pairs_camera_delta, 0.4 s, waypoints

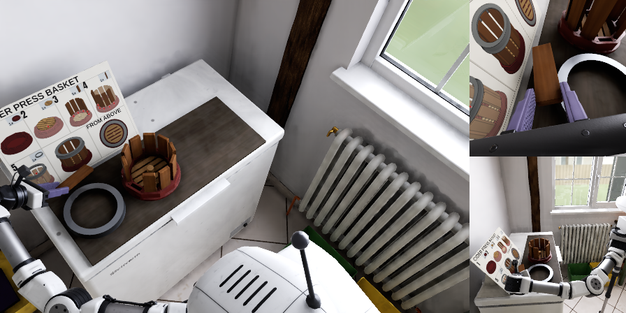R -543 98 1202, 51 -10 86, 84 30 -46, 37. Base. Camera 1167, 11 -57 -82

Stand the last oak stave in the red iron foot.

position x=+64 y=-19 z=-27 rotation rx=-24.5 ry=-1.2 rz=-41.3 grip=-11 | base forward=+0 left=+0 turn_left=+0.0
